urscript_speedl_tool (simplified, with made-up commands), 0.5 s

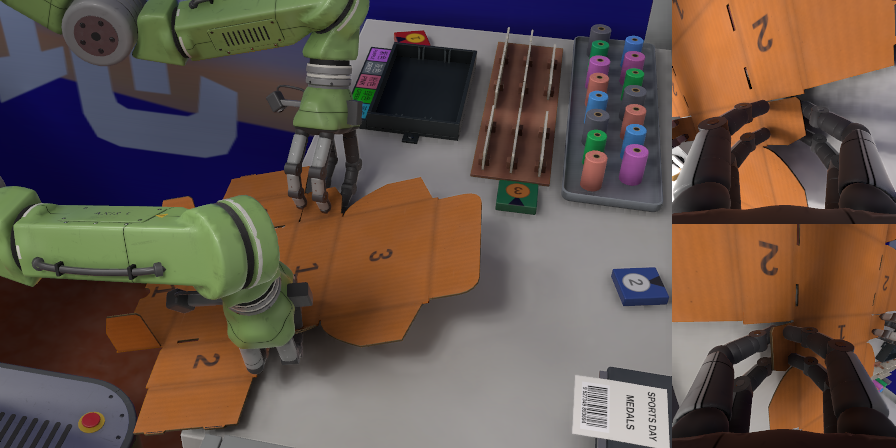R -68 755 728, 12 89 44, -3 -44 90, 1, tips 19 -11 143, 18 7 143, -18 11 144, -18 -4 144. L -24 777 1003, -6 89 -45, 48 42 77, 32, tips 18 24 146, 18 -24 146, -18 -24 146, -18 24 147. Base. Camera 805, 0 63 77, 100 1 0

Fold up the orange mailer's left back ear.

right: speedl(in_tool([-0.001, 0.000, 0.000, 0.00, 0.00, 0.00]), a=5)
right: rq_move(255)
right: set_thumb([0.000, 0.000, 0.000])
right: set_index([0.000, 0.002, 0.000])
right: set_middle([0.000, 0.000, 0.000])
right: set_ring([0.000, 0.000, 0.000])
left: speedl(in_tool([0.000, -0.006, -0.004, 0.00, 0.00, 0.00]), a=5)
left: rq_move(204)
left: set_thumb([0.000, 0.004, 0.000])
left: set_index([0.000, 0.012, 0.000])
left: set_middle([0.000, -0.005, 0.000])
left: set_ring([0.000, -0.014, 0.000])
set_base([0.000, 0.000, 0.000])
